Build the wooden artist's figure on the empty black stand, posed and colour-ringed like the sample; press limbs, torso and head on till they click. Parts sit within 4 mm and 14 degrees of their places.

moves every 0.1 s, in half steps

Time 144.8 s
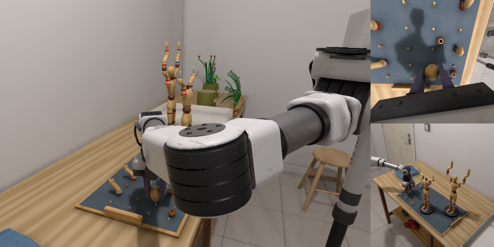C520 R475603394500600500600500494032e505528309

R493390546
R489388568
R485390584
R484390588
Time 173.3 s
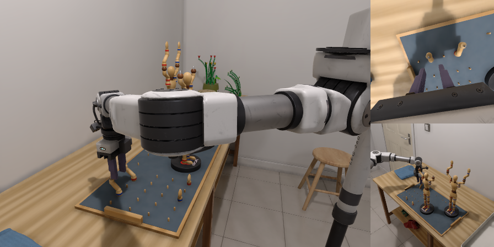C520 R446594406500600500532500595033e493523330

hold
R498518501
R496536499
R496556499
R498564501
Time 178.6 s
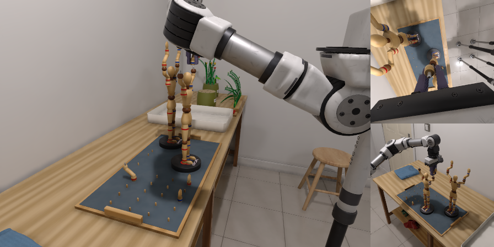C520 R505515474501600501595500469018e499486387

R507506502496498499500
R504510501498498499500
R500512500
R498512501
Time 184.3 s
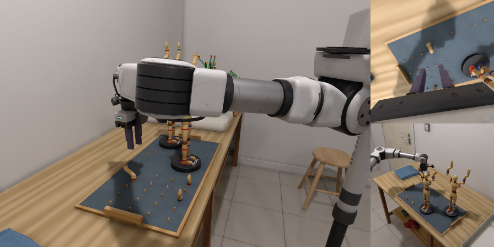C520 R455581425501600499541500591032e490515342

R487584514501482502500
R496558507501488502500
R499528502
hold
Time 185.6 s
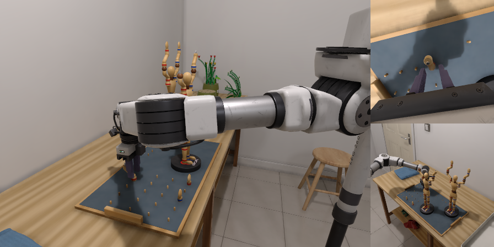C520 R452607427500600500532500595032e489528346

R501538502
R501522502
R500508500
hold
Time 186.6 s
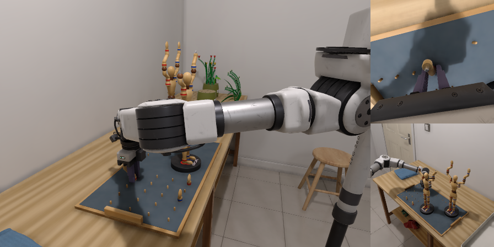C520 R452612427500600500532500595022e489531347

hold
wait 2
R501484502
R501462502500502500500
R502430501500508500500
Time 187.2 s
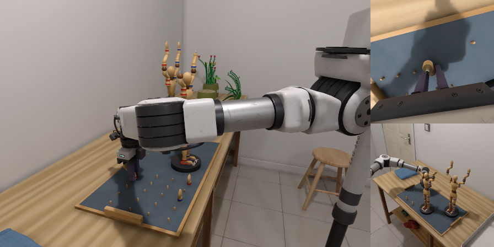C520 R452611427500600500532500595018e489529347

R506406500501516502500
R516388499500526500500
R527382500500534500500
R534382502500542500500
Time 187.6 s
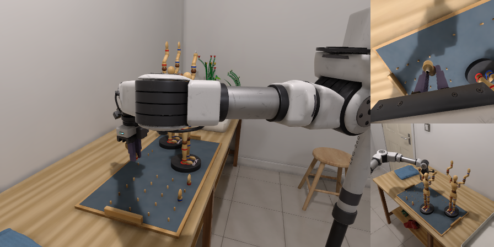C520 R455588427500600500547500588018e489518344

R538384503500546500500
R537386504500548500500
R534388502500548500500e509454495
R530390504500550500500e508458500
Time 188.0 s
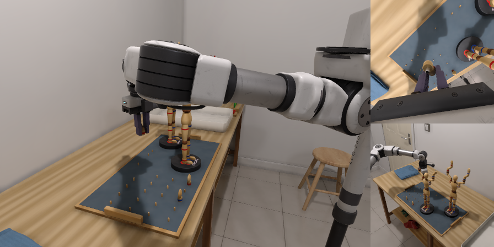C520 R462568428499600501570500571018e491506341

R526390503500552500500e509458503
R521390502498554501500
R522390504498554501500
R525390507500554500500
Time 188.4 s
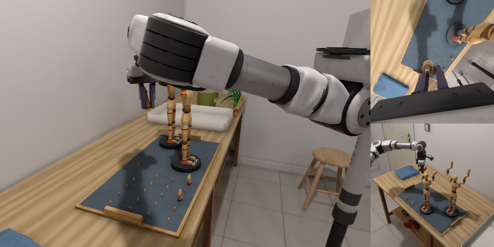C520 R468546429499600500591501541018e494497342

R528392510499554498500
R537396514499552498500
R549402519500550500500
R568414524500548500500
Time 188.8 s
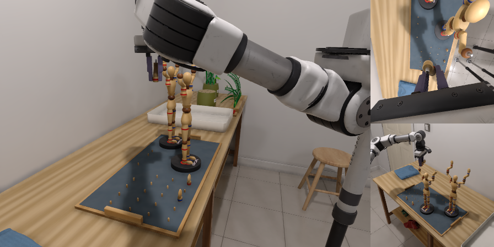C520 R476521432500600500600500501018e496489347

R579428529500546500500
R579452529500538500500
R568476524500530500500
R544504514500518500500
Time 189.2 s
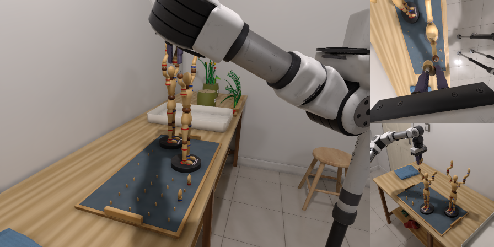C520 R491511437499600500596501474018e497484352

R521522506500510500500
R504522501
hold
hold
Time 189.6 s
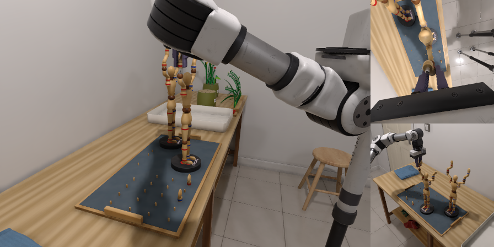C520 R494514438500600500595500469018e496486352

hold
R498502501
R497506503498498499500
R497508503
R499510502498498499500
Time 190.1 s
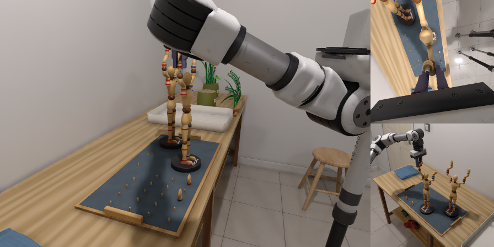C520 R494515439500600499595500470018e496486353

R500512500
R500512500
R500512500
R500512500
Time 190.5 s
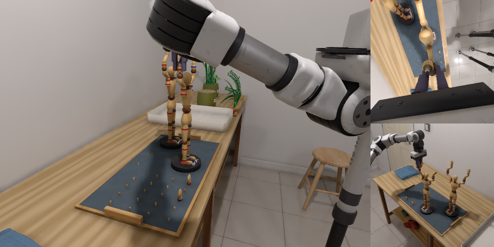C520 R493517439500600499596499471018e496487353

R500512500
R500512500
R500516500
R500520500
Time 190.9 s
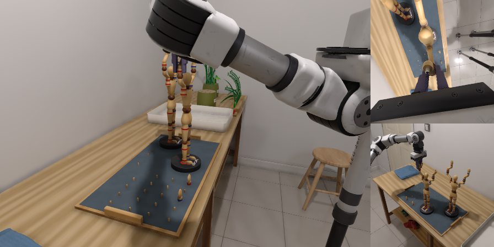C520 R494518439500600499596500471018e495488352

R501522502
R499500502
hold
hold
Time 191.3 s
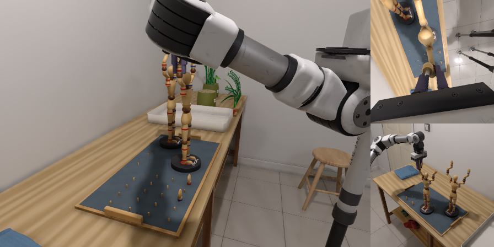C520 R493519439500600499596499471018e495488353

hold
hold
hold
R502498499500500500511
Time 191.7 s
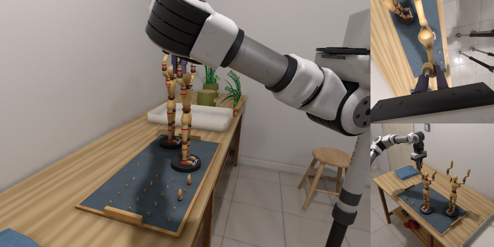C520 R493519439500600499596499471018e495488353

hold
hold
hold
hold
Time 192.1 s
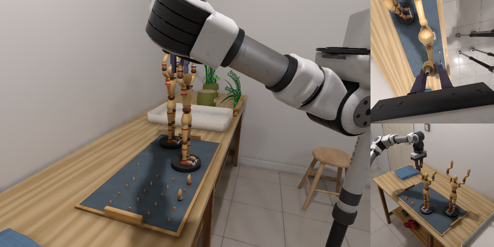C520 R494519439500600499596499471029e495488352

R500486500
R500468500
R500446500
R498436501
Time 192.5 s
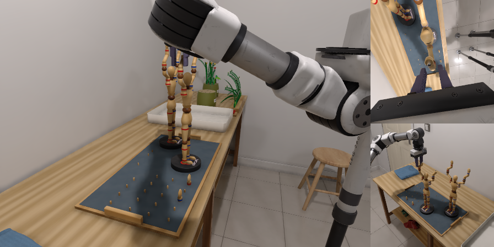C520 R494513439500600499596499471029e496485353

R498438501
R499450498
R507482481
R516516462
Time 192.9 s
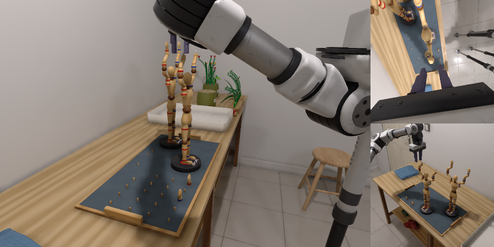C520 R495504437500600499596499471029e499481354

R522554439
R523578424500500500497
R520600419
R514612421502500499500
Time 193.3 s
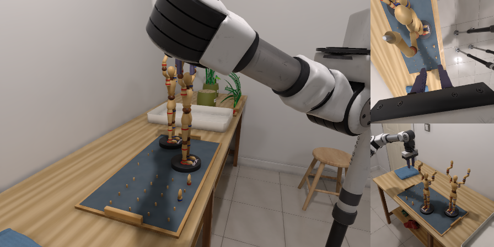C520 R498521422500600499596500471028e498489338

R505620432e513554409
R493626442500502500500e520540419
R483630455500502500500e515546437
R473632466
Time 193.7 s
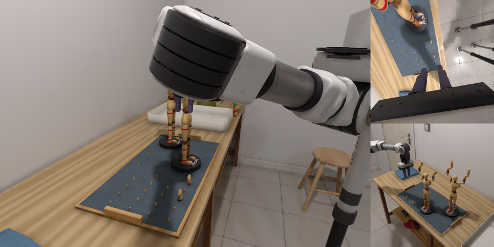C520 R496547410500600499595500470026e501499322

R473632473502502499500
R477634473502504499497
R491634471
R505634467
